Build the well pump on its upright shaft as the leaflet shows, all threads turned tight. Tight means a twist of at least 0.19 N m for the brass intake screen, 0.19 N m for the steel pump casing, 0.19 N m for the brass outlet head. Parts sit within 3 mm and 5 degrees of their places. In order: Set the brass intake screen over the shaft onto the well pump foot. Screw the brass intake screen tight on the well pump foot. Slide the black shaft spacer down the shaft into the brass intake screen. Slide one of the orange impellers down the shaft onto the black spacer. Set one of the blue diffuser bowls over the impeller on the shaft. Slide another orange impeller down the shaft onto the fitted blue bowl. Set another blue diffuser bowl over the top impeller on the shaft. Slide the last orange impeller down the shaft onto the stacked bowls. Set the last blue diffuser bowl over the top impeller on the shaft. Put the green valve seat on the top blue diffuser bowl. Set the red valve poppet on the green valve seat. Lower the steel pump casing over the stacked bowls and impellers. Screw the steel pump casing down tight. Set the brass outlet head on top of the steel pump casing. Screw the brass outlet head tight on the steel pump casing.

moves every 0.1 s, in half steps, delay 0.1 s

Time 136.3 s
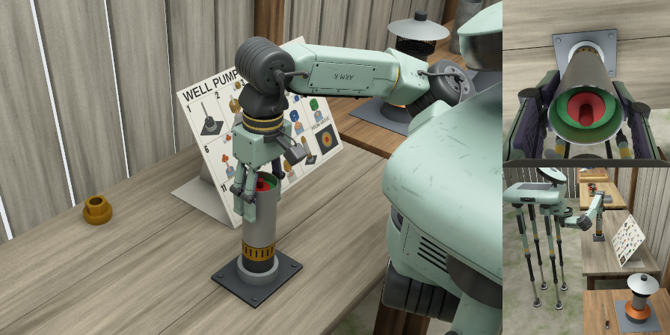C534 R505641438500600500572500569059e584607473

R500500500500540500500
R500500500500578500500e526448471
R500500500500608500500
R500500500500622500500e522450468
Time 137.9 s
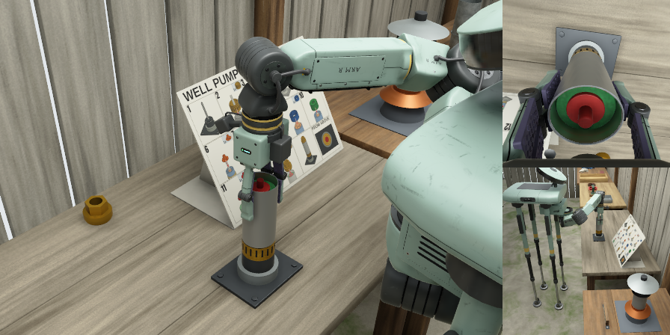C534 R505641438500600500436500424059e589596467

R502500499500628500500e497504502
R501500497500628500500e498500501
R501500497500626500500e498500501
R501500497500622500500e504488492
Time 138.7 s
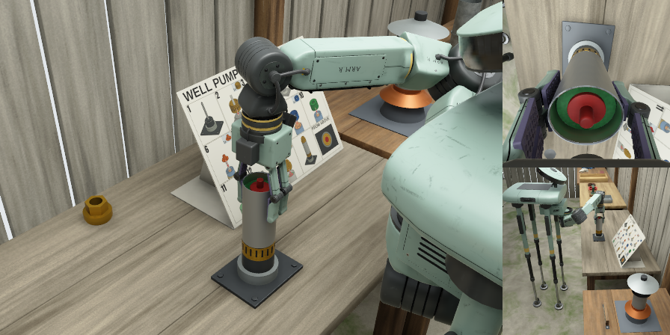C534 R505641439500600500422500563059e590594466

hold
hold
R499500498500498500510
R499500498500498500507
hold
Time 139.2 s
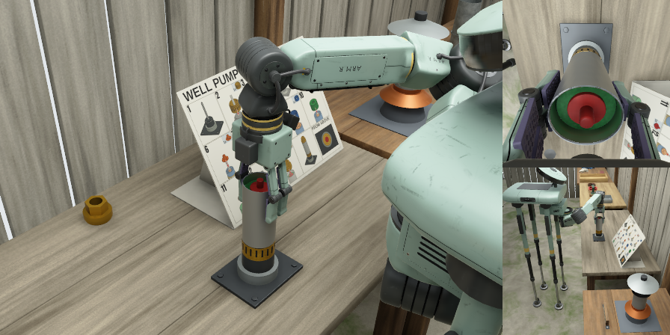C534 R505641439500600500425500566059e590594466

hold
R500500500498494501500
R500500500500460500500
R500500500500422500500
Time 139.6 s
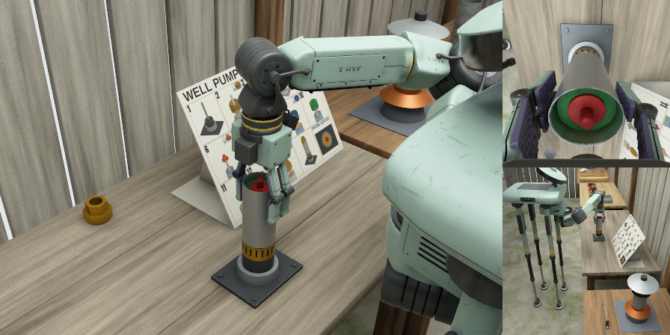C534 R505641438500600500422500562069e589596467

R500500500500394500500e465568542
R500500500500382500500e470560534
R500502500500376500500e482532517
R500500500500372500500e493508504
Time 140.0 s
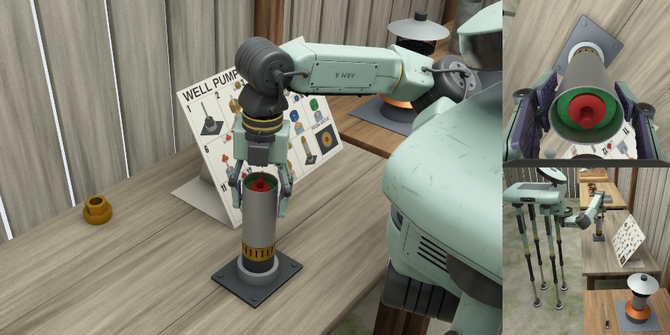C534 R505641438500600500400500503066e585605473

R500500500500372500500e498502501
R500500500500372500500e500500500
R500502500500374500500e499498498
R500500500500374500500e499496498
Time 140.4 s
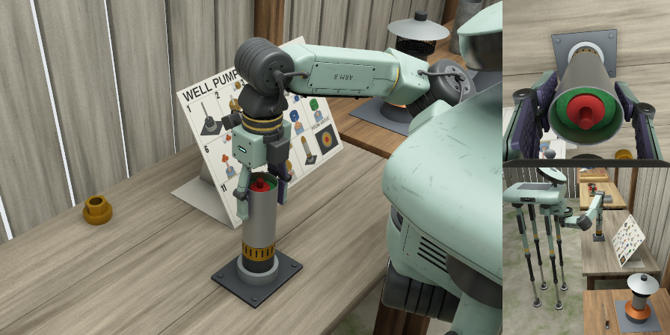C534 R505641438500600500436500423066e584607473

R500500500500372500500e499496498
R500500500500374500500e502498499
R502500499500372500500e500500500
R502500499500372500500e498502501
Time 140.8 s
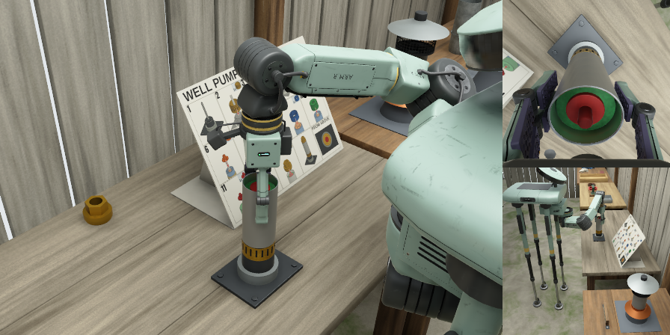C534 R505641438500600500531500405066e584606473

R500500500500374500500e498502501
R500500500500372500500e498504501
R500500500500374500500e500502500
R500500500500372500500e502498499
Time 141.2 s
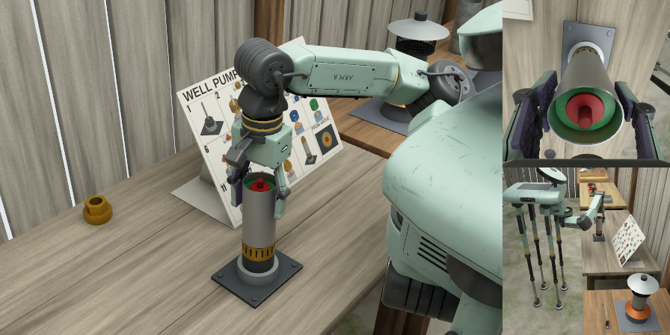C534 R505641438500600500594500465066e584607474

R500500500500376500500e502496499
R500500500500380500500e502496499
R500500500500398500500e500500500
R501500502500424500483e499500498
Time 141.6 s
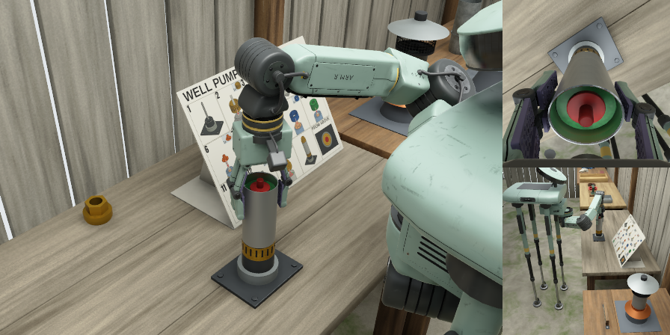C534 R505641438500600500592500540066e584607473

R498500501500458500500
R500500500500484500500e501496497
R500500500
hold
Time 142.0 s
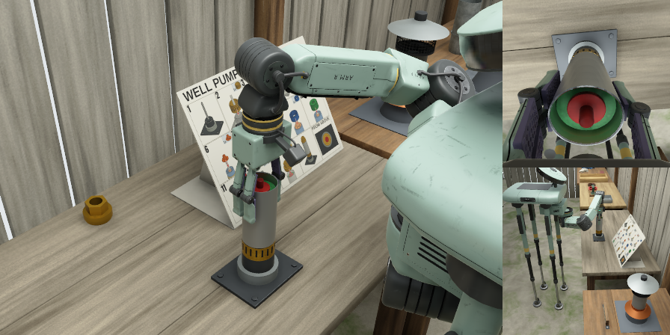C534 R505641438500600500572500569059e584607473

hold
R500500500500508500500
R500500500500540500500
R500500500500578500500
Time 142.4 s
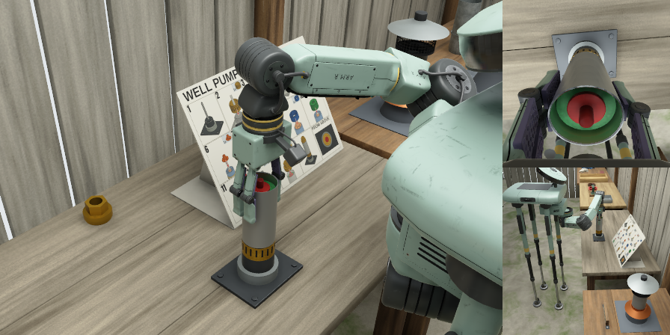C534 R505641438500600500573500568059e584606473

R500500500500608500500
R500500500500622500500e522450468
R500500500500626500500e510478486
R500500500500626500500e501496497
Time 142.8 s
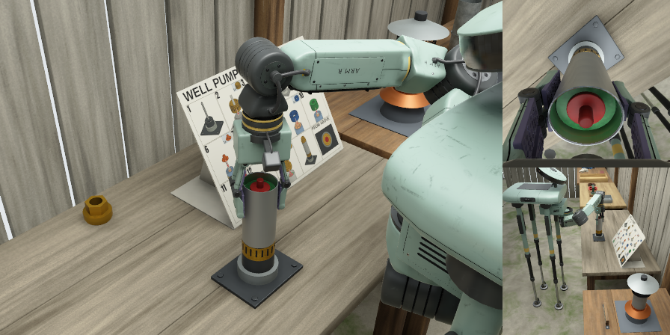C534 R505641438500600500600500497059e589596467

R500500500500628500500e498500501
R500500500500628500500e496506505
R500500500500628500500e496506505
R500500500500626500500e498502501
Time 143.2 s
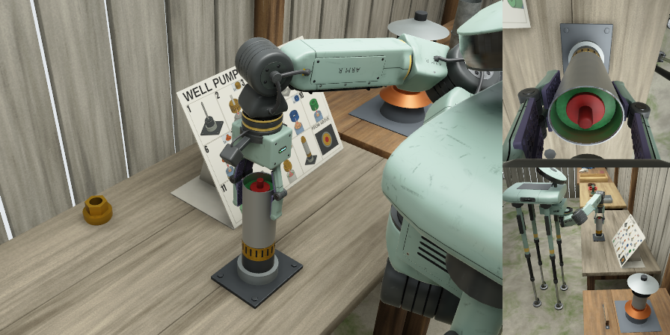C534 R505641438500600500559500420059e589596467

R502500499500626500500e501498497
R502500499500628500500e501494494
R502500499500626500500e497504502
R502500499500628500500e497504502
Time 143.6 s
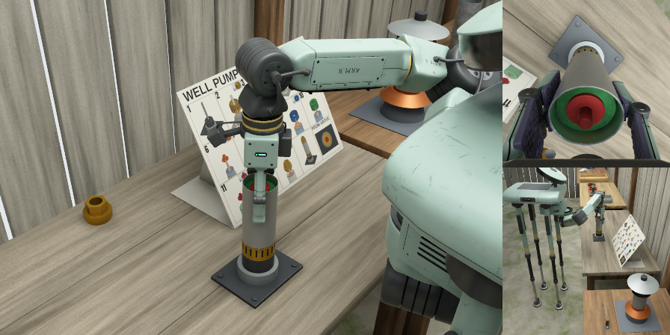C534 R505641438500600500486500401059e589596467

R500500500500628500500e498500501
R500500500500628500500e501496497
R499500498500628500500e501496497
R499500498500628500500e499498498
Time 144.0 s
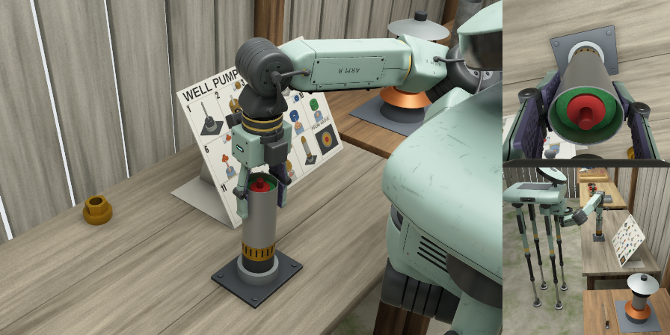C534 R505641438500600500414500449059e589596467

R499500498500628500500e500500500
R500500500500622500500e500500500
R500500500500604500500e502498499
R499500498500578500500
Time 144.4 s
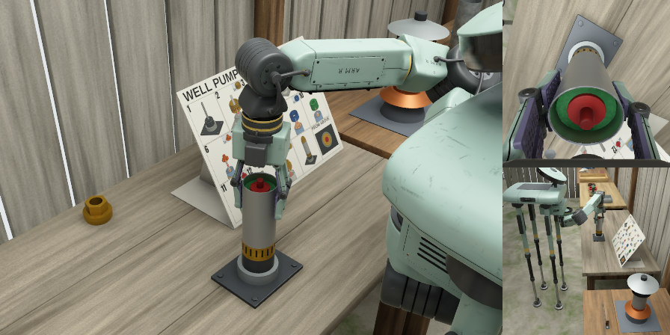C534 R505642438500600500409500542059e589596467

R500500500500548500500
hold
hold
R500500500500506500510
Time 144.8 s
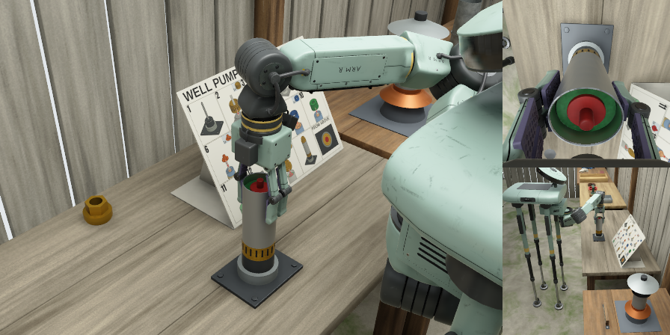C534 R505642438500600500423500564059e590593465

R500500500500506500506
hold
hold
R500494500500500500507
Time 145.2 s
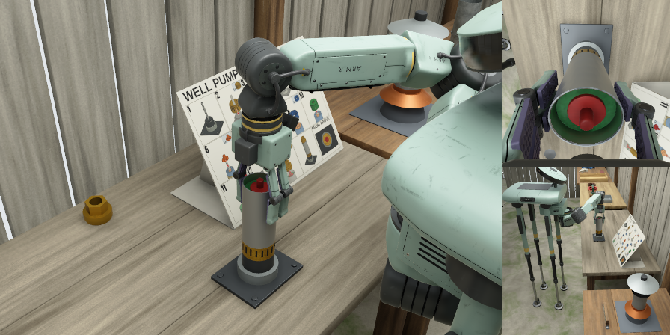C534 R505642438500600500424500565065e590593465

R500468500
R500436500e493484493
R498412501500498500500
R489410505500490500500
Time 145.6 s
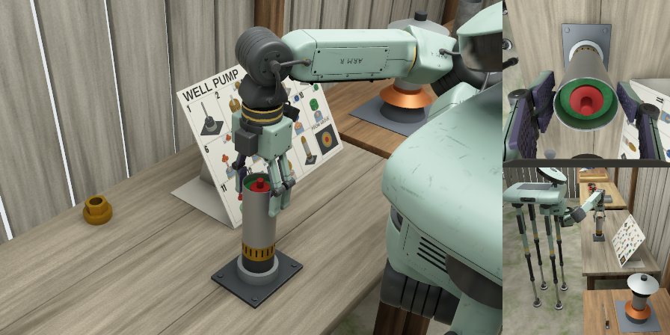C534 R505633438500600500424500565072e589590463

R459426518500462500500
R427454531499432498506
R404488544499414498500e386536544
R393514549500406500500e380552543
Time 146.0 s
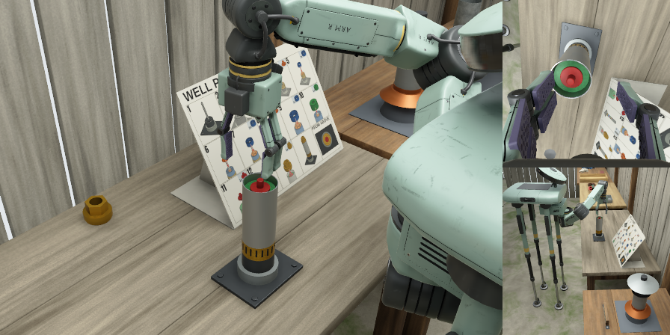C534 R498620442500600500411500545073e580589465

R392534547501402502500e386562537
R392544547501402502500e396554523
R394552546501402502500e415534509
R397558547501402502500e420532502
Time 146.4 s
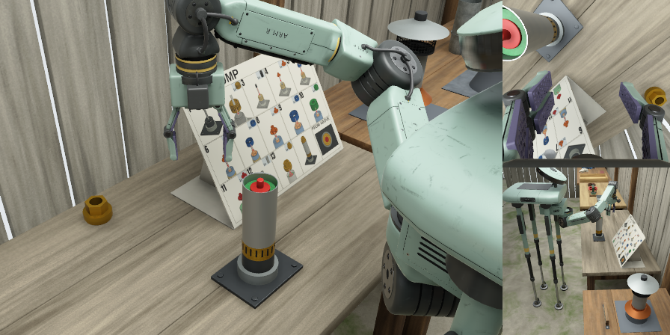C534 R474626453501600499404500472078e552601473

R402560543502404503500e428524497
R400566545502402503500e426528494
R404566544502404503500
R404570544501402502500
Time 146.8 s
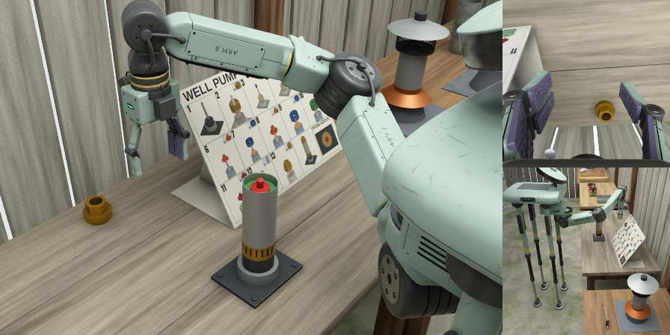C534 R454638462501600499442500419078e537607472

R403574542501402502500e423532481
R407574540501404502500e427524474
R408576542502402503500
R411576540502406503500
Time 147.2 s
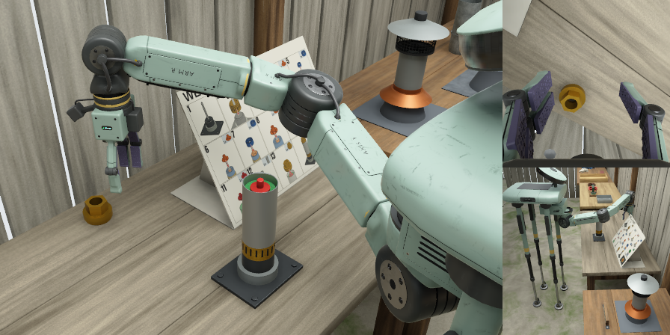C534 R436652470501600499505499400078e521613467

R424568534502428503500
R444554525501454502500
R470530513503478501500
R487514506
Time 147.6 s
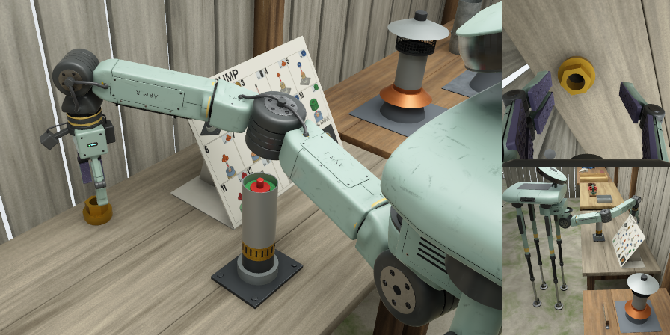C534 R422664476501600499547498412078e509619461

hold
R500502500501500502500
hold
R500500500
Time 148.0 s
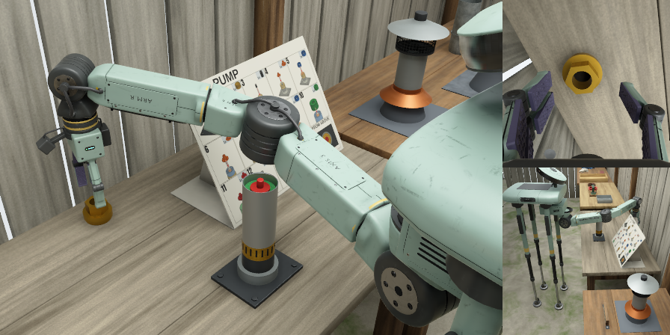C534 R422665477501600500549500413078e509620461

R498502501500498500500
R499520503500486500500
R498542504500472500500
R499554506500466500500
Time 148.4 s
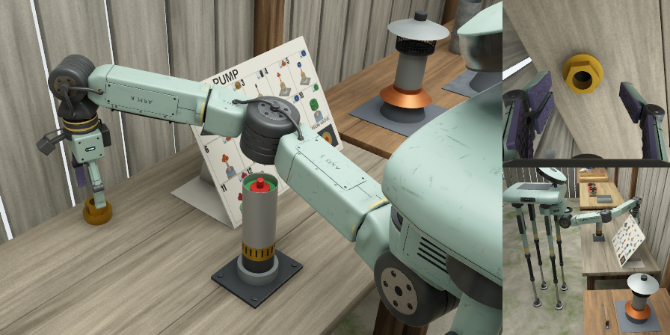C534 R421666477500600500552500414078e509620461

R499550506500468500500
R498536504500480500500
R499524503500490500471
R498512501
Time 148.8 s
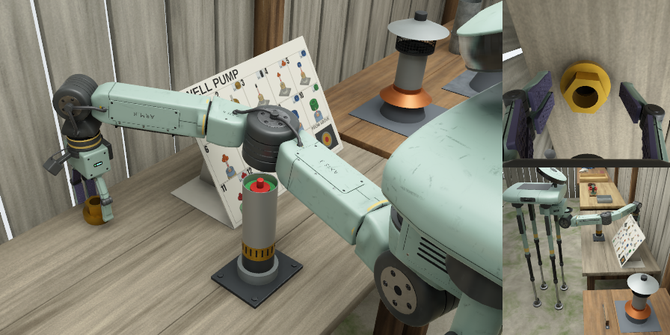C534 R421676478501600500569500427078e509626463

R500506500
hold
hold
hold
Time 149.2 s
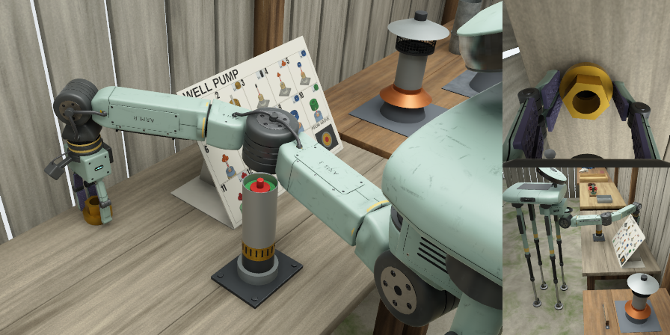C534 R421678478500600500569500428059e509626463

R506484498500498500500
R518464495500492500500
R543444486501470502500
R568432476500448500500
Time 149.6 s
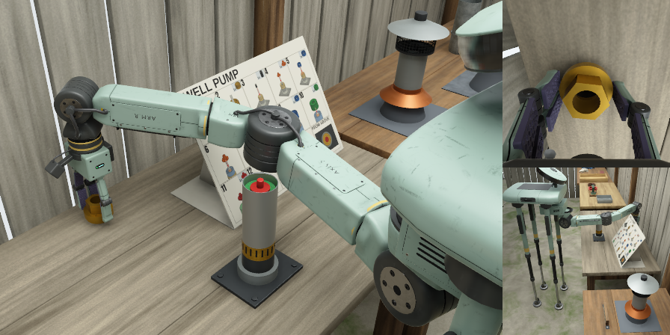C534 R423674477500600500572500431059e514623465

R583428469498434501500
R584430468497432499500
R586430467499430498500e579458525
R587428464499428498500e579450517
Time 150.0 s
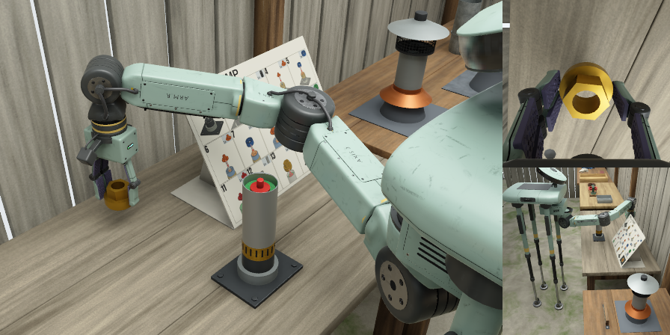C534 R439660471499600500595501469059e531616473

R588426463499428498500e573452512
R586428463499428498500
R586428463499428498500
R584426461499428498500e563466501
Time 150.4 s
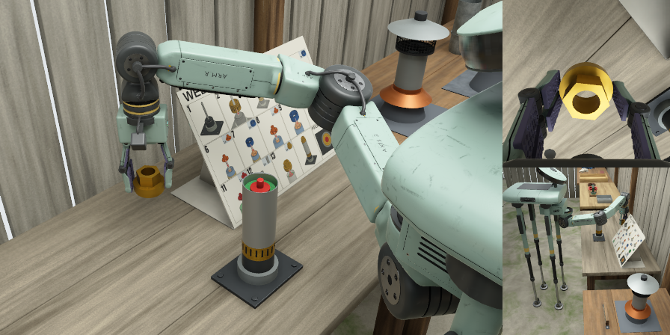C534 R457646464499600500598501519059e546609475

R582426460501430497500e563456494
R581426459501428497500e556464494
R582426458499428498500e553476496
R581430459499430498500e556468490
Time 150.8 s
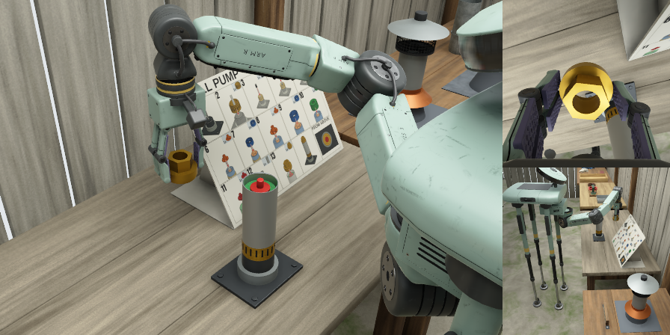C534 R473632455499600501577500564059e558602474

R583432455499428498500e556472490
R588438452499428498500e556474487
R591456449499428498500e561486491
R591474449499432498500e557506499
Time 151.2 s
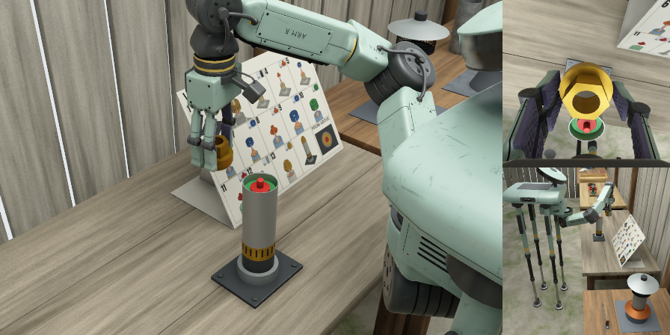C534 R488621447499600501543500590059e567598472

R576494459499452498500e539522505
R556508472498474497500e529524507
R529514486498490497500e524508501
R511510495e517496496
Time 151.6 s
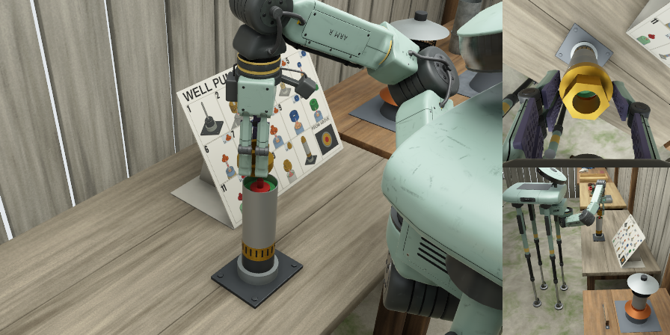C534 R504619439499600501509499600059e576601473

R500504500e511492495
hold
hold
hold
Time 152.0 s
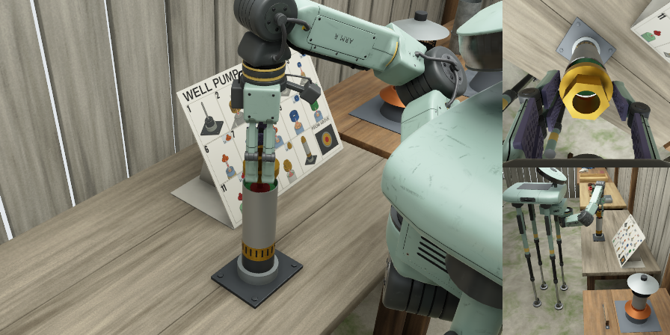C534 R505621439500600500508500600059e579600472

R500506500500498500500
R500514500
R500518500500498500500
R500514500
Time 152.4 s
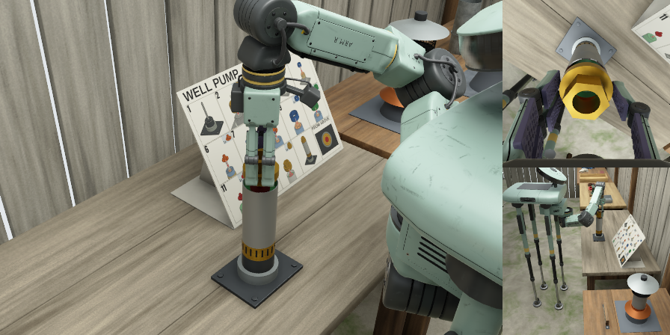C534 R505623439500600500507500600059e579601472

R500514500
R499512498
hold
R500504500
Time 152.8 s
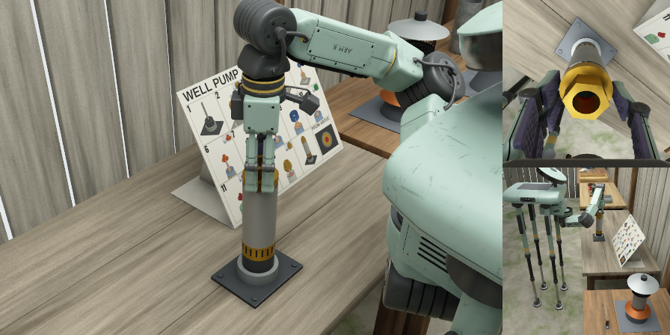C534 R505626438500600500507500600059e579603473

hold
hold
R500504500500538500500
R500504500500580500500e542452470
R500504500500608500500
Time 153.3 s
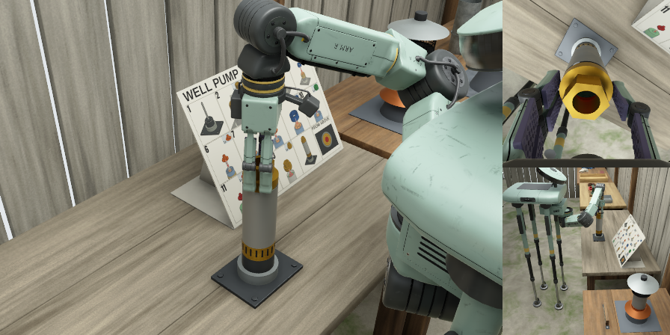C534 R505626438500600500532500595059e582599470

R500504500500618500500e542442458
R500504500500622500500e525466472
R500504500500626500500e511490491
R500504500500626500500e503500498
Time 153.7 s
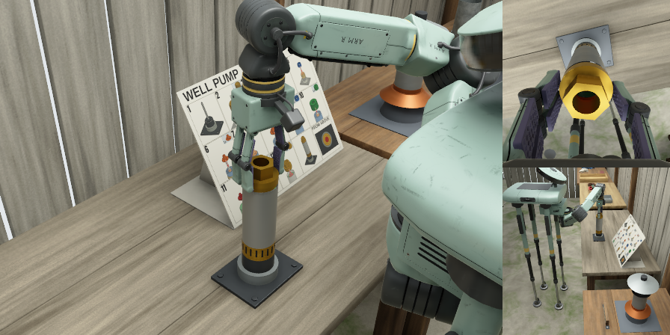C534 R505626438500600500592500540059e588591464

R500504500500626500500e499504503
R500504500500628500500e503500501
R500504500500624500500e499504503
R500504500500626500500e503500501
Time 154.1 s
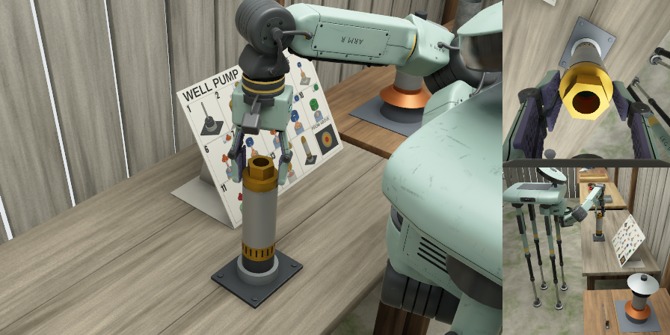C534 R505626438500600500589500455059e588591464

R500504500500626500500e499504503
R500504500500628500500e502500499
R500504500500624500500e499504503
R500504500500626500500e502500499
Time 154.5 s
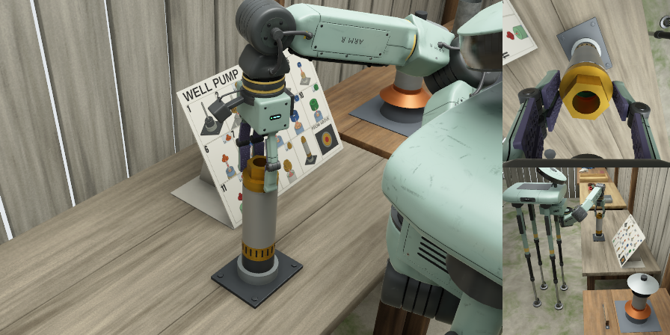C534 R505626438500600500523500403059e588591465

R500504500500628500500e499504503
R500502500500624500500e502500499
R500502500500626500500e499504503
R500502500500624500500e502500499
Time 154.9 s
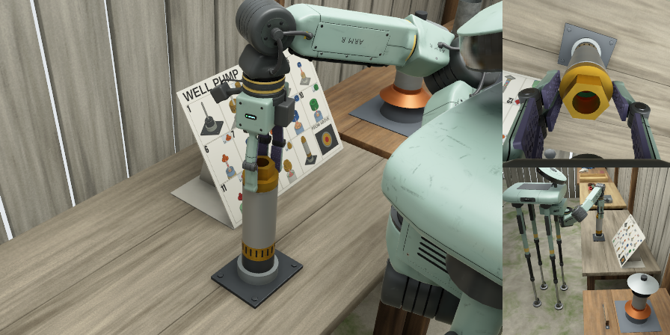C534 R505626438500600500448500415059e588591465

R500502500500622500500e499502503
R500500500500622500500e502498499
R500500500500624500500e499502503
R500500500500624500500e502500499
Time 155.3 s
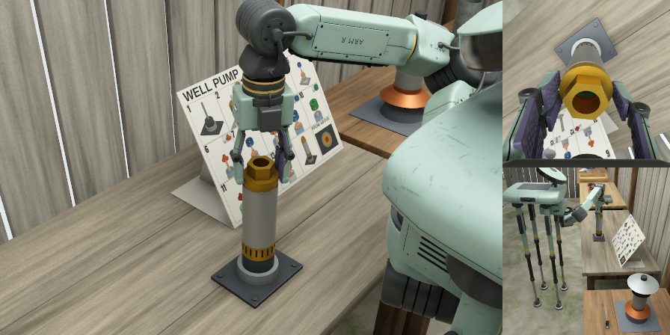C534 R505626439500600500401500484059e588591465

R500500500500622500500e508488490
R500498500500600500500e514476481
R500500500500576500510e507490493
R500500500500542500507
